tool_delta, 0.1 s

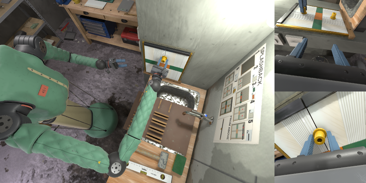R 111 735 520, 37 0 93, 91 19 -37, 37. L -195 855 600, 100 0 0, 0 100 8, 70. Base. Camera 1053, -10 93 37, 99 10 0

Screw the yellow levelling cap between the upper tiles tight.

R500499500500500498500 L500500500
